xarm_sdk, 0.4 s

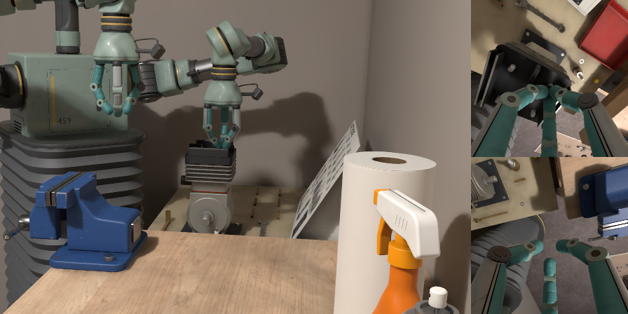R 481 -57 349, 0 0 -100, 11 -99 0, 22, tips 0 -19 146, 16 10 147, -16 10 146. L 439 225 248, 0 0 -100, 94 33 0, 2, tips 0 9 147, 9 -6 147, -7 -4 148. Base. Camera 1546 -519 494, -80 57 -21, 57 82 3
right.set_servo_cartesian([481.3, -57.3, 349.2, 180.0, -0.1, 6.0])
right.set_gripper_position(131)
right.move_thumb(0.0, -18.8, 146.4)
right.move_index(16.2, 9.6, 146.9)
right.move_middle(-16.5, 9.8, 146.2)
left.set_servo_cartesian([439.1, 224.9, 247.7, 179.8, 0.0, 109.1])
left.set_gripper_position(14)
left.move_thumb(0.0, 8.8, 147.5)
left.move_index(8.7, -5.6, 147.1)
left.move_middle(-7.2, -4.2, 147.9)
base.move(0.0, 0.0, 0.0)

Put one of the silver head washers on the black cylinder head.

right.set_servo_cartesian([481.2, -57.3, 349.2, 180.0, -0.1, 6.1])
right.set_gripper_position(132)
right.move_thumb(0.0, -18.9, 146.4)
right.move_index(15.7, 9.6, 147.0)
right.move_middle(-16.6, 9.9, 146.2)
left.set_servo_cartesian([439.1, 224.5, 240.0, 179.8, 0.0, 109.2])
left.set_gripper_position(0)
left.move_thumb(0.0, -2.8, 141.5)
left.move_index(-3.4, 1.8, 139.6)
left.move_middle(7.2, 4.2, 138.9)
base.move(0.0, 0.1, 0.0)
